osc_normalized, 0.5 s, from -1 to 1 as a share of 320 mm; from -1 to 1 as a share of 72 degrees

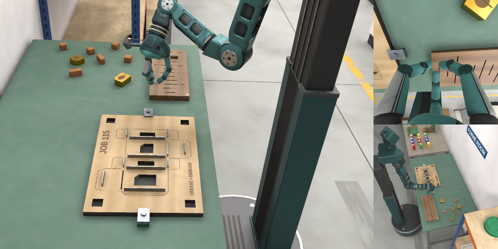R 380 -100 79, 0 1 -100, -56 -83 -1, 17, tips 0 -17 153, 14 8 152, -15 9 153. Base. Camera 375 1215 853, -7 -80 -59, -100 4 6

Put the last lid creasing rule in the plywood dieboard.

[-0.078, -0.428, -0.002, -0.004, -0.001, -0.226, 0.77, 0.000, 0.000, 0.000, 0.000, 0.000, 0.000, 0.000, 0.000, 0.000, 0.000, 0.000, 0.000]
